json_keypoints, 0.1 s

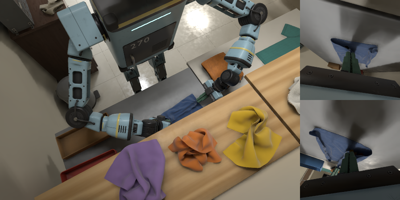R 392 -71 46, -10 58 -81, -74 -59 -33, 2. L 369 151 47, -7 -67 -74, 100 -5 -4, 2. Base. Camera 610 -234 1045, -35 13 -93, 47 88 -6
{"right": {"points": [403.8, -139.7, 143.7, 399.9, -64.2, 49.9, 383.8, -77.0, 42.8]}, "left": {"points": [376.4, 231.1, 136.4, 379.6, 150.4, 47.0, 357.4, 151.5, 47.9]}, "base": [0.0, 0.0, 0.000]}

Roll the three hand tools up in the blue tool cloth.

{"right": {"points": [405.6, -140.8, 143.0, 401.9, -64.4, 49.7, 383.4, -77.0, 43.1]}, "left": {"points": [378.2, 230.2, 135.5, 382.3, 150.9, 44.8, 358.9, 149.6, 48.0]}, "base": [0.1, 0.0, 0.000]}
